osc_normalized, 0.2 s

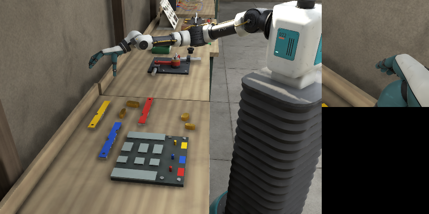R 532 -641 179, 52 14 -84, 78 -48 40, 96, tips 15 -12 123, 21 106 124, 4 106 125, -13 107 122, -28 104 102. Base. Camera 1086 571 723, -51 -70 -50, -80 60 -1

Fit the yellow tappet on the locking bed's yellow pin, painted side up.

[-0.022, 0.058, -0.144, 0.328, 0.030, -0.093, -1.00, 0.000, 0.000, 0.000, 0.000, 0.000, 0.000, 0.000, 0.000, 0.000, 0.000, 0.000, 0.000, 0.000, 0.000, 0.000, 0.000, 0.000, 0.000]
